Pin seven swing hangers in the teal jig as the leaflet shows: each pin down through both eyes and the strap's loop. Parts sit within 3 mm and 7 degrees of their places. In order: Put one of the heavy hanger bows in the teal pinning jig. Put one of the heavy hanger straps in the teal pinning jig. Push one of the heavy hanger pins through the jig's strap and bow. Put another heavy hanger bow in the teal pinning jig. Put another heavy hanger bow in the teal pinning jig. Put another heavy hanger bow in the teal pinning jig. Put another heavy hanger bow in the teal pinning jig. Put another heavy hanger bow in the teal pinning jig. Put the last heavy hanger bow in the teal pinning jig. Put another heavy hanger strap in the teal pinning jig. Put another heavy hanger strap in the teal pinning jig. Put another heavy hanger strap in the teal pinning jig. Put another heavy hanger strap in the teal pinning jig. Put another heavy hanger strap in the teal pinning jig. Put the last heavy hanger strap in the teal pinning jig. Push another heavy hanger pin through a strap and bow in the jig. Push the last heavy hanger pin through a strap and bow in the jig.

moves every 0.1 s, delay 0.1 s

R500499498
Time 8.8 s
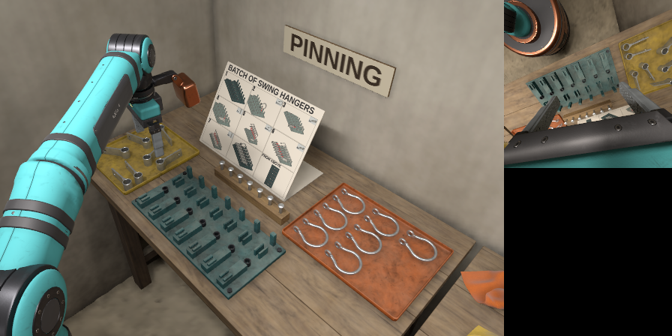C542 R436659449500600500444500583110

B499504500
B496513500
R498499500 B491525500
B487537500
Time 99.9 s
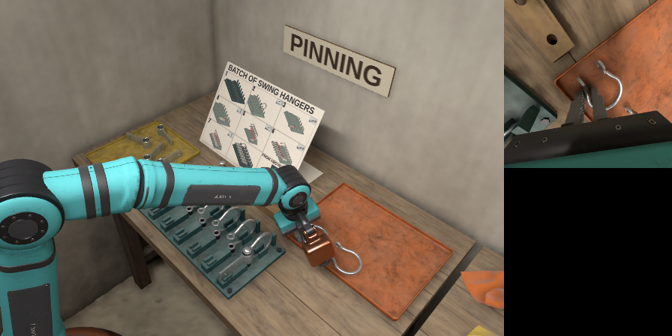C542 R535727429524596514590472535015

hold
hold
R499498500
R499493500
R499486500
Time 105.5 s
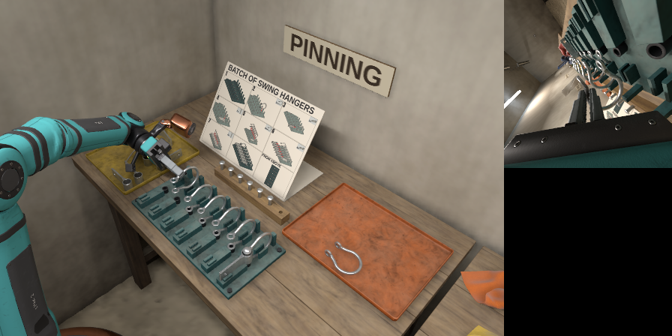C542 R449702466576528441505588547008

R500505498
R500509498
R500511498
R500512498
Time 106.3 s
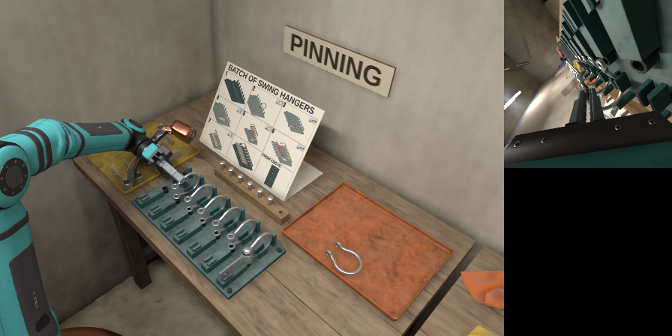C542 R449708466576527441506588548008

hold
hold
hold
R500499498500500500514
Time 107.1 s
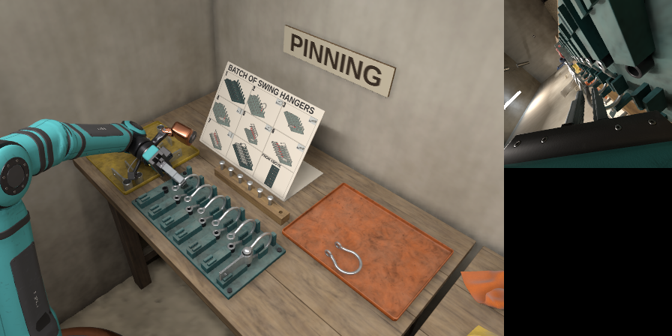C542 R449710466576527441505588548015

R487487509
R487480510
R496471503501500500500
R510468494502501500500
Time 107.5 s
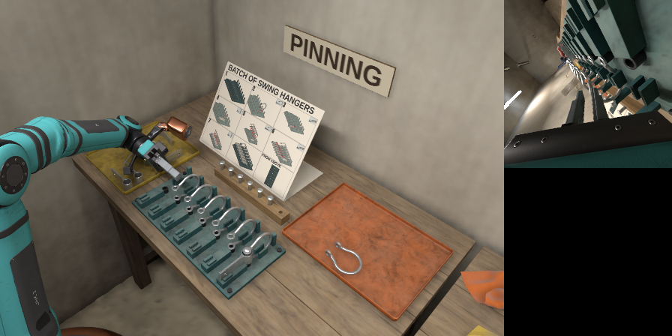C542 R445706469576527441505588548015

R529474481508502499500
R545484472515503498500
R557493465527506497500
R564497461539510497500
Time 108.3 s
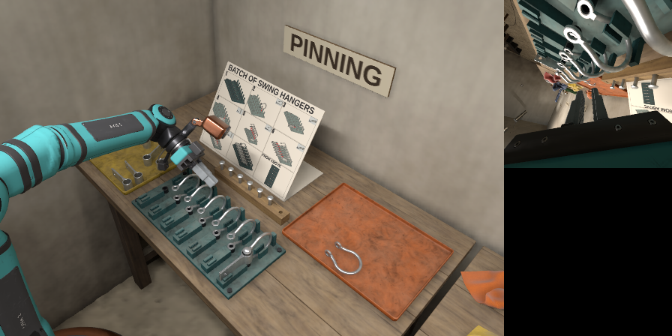C542 R477699451567558454522545587015

R566499460552528502500
R566500460550530504500
R566502460548532507500
R566504460545534509500
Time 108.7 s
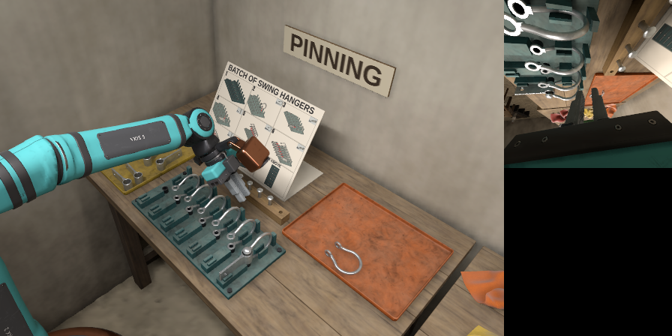C542 R495699440555579472545500589015

R566506460543536512500
R566509461540536514500
R566513461534533514500
R566516461527527513500
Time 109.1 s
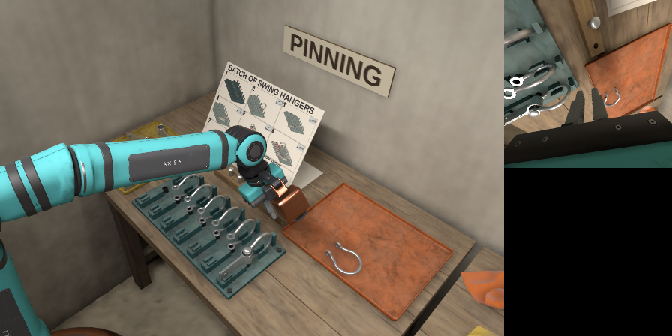C542 R519702426534594499580471552015

R566520460517518509500
R565522460510511505500
R559524464504505502500
R550524469
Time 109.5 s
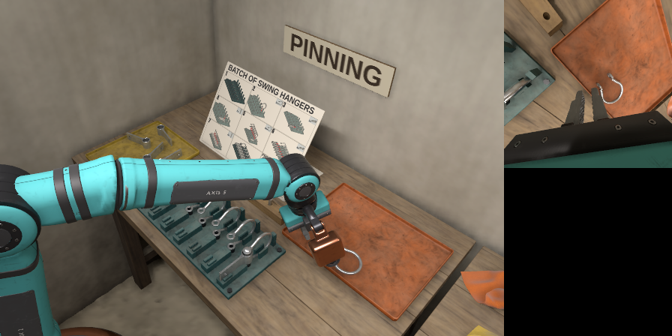C542 R541709414525596512592472528015

R535522478
R521520486
R509515493
R503511498
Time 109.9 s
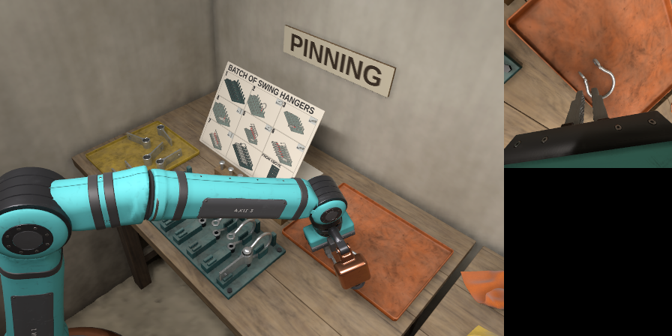C542 R552717407525596513592472527015

R500507500
hold
hold
hold
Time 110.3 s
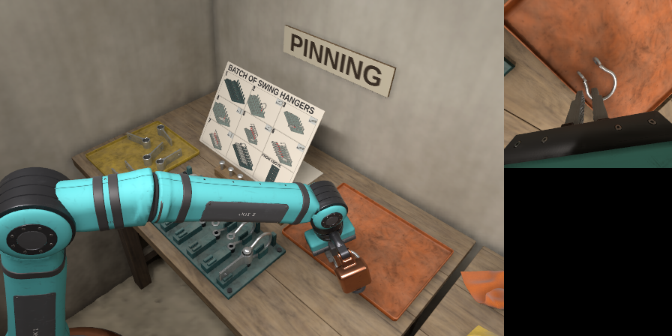C542 R553719407525596513592472527015

hold
hold
hold
R498499502
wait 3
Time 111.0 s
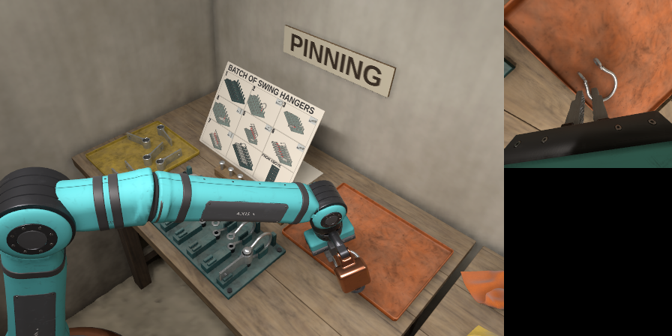C542 R553719407525596512592472527015

hold
R499503501500499500500
R500508501
R502514502
R503517503
R503516503
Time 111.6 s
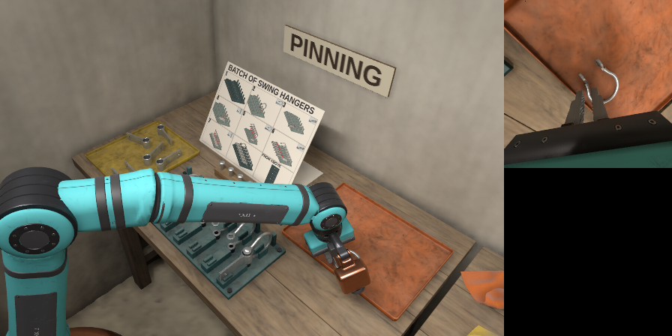C542 R553722407525596513592472528015

R502512502
R501506501
hold
hold
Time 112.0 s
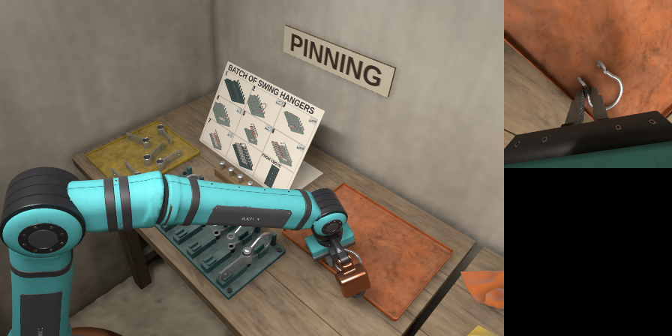C542 R554727408525596513592472528015

R499499500500499500485
hold
hold
hold
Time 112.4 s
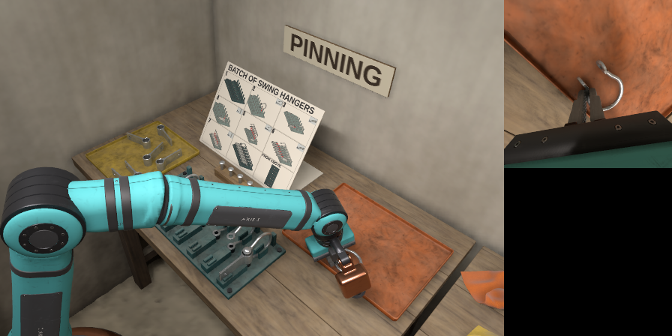C542 R554727408525596513592472529008

R499498500
R499493500
R499486501
R498475501
R496468502
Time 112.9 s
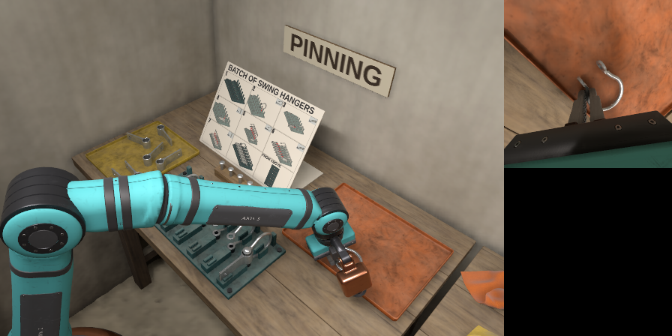C542 R554725408525596513592473529008

R492470504
R489477506
R491486505
R494492503
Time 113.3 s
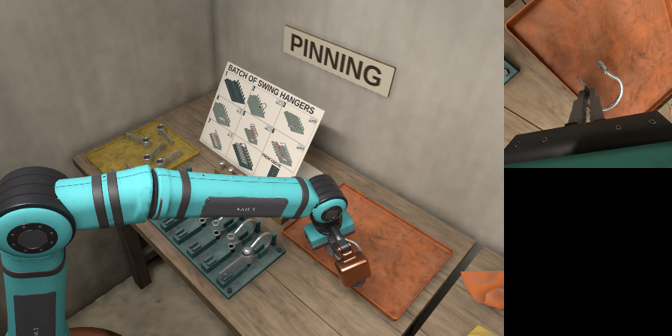C542 R552716410525596513592472529008

hold
hold
hold
R497492501
R493485503
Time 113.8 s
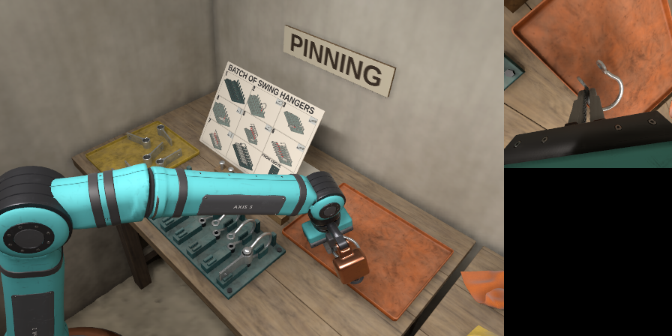C542 R551715410525596513592472529008

R481476511
R467469519499500499500
R452463529496497497500
R443459534492492495500
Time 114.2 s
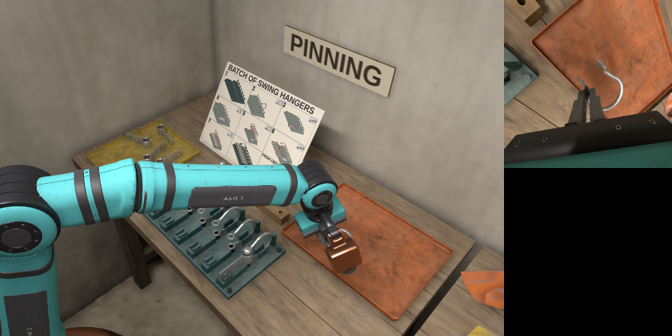C542 R545708414525596512592472529008

R438460537484484491500
R436462538476476487500
R435466539468469485500
R434468539463465485500
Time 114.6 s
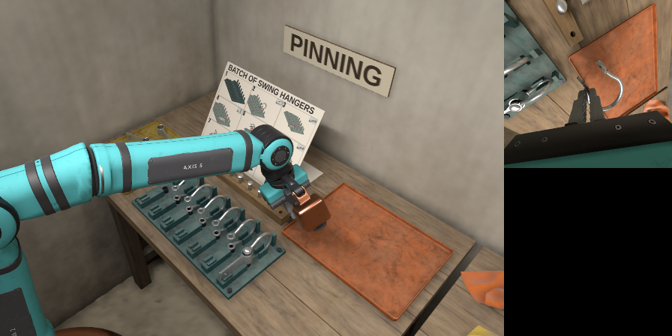C542 R525696425534594499581471551008

R433473539459465487500
R433477540456466489500
R432482541453467492500
R431486541451469494500
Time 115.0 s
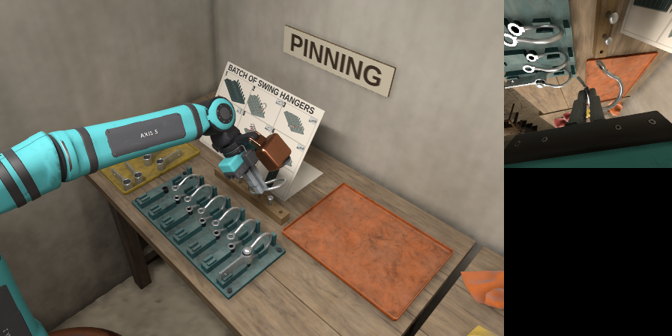C542 R504688438553581475550494586008

R430490541450472497500
R430493541448475499500
R429496542447478501500
R429498542446481503500
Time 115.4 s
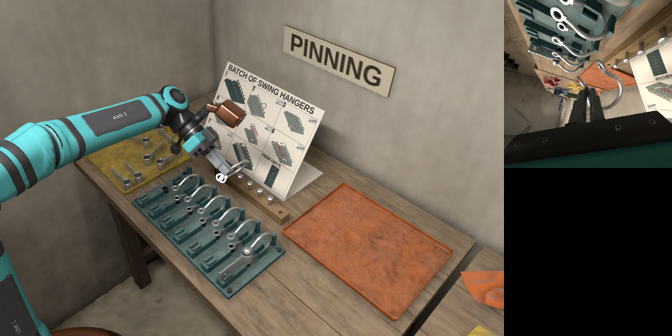C542 R481685451568558455522543588008

R428498542451486504500
R428499543458491504500
R428504542471495503500
R432512540483498502500
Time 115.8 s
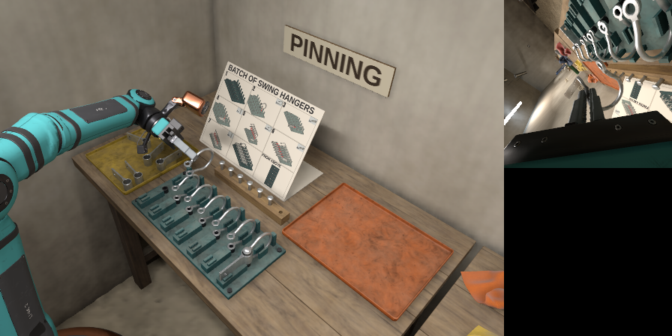C542 R461684464575535444508580560008

R444525532
R458537523
R474540513
R487535506
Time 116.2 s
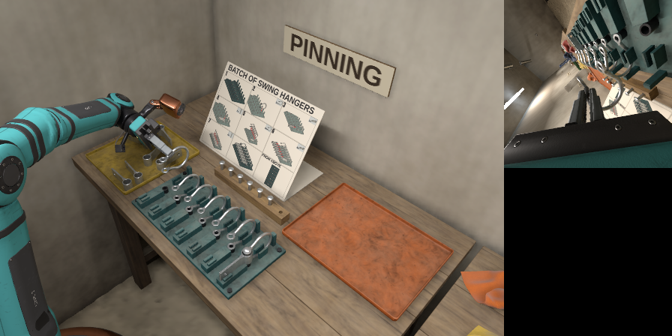C542 R440692476576526441506588547008

R494525502
R498516500
R499509499500500500500
R500505499
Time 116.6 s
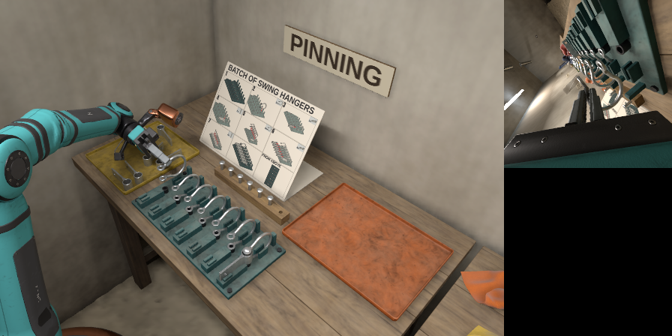C542 R438701477576527440506588547008

hold
hold
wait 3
R500499498
R501499497
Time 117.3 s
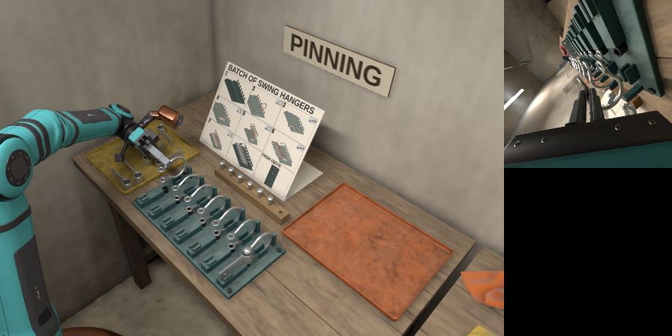C542 R438702477576527440506588547008

hold
hold
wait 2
R500502499
R500505499501499500500
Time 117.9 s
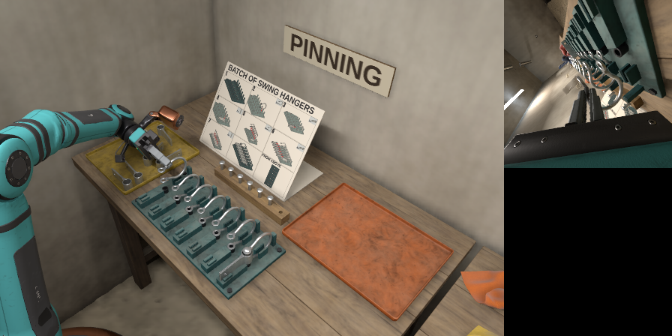C542 R438702477576527440506588547008

R500509499
R499511499
R499512499
R499512499
